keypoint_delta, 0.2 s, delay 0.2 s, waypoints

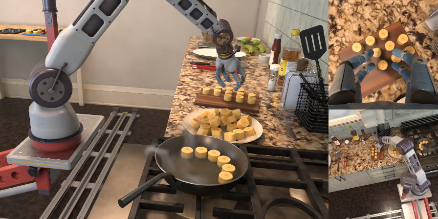R 295 398 1212, 33 87 36, 74 0 -67, 41, tips 18 -28 147, 18 28 147, -18 28 146, -18 -28 147. Base. Camera 1398, 1 40 92, 100 -3 0

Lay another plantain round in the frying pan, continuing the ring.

R499516500496499503503500497t500500500i500500500m500500500r500500500 B500500500
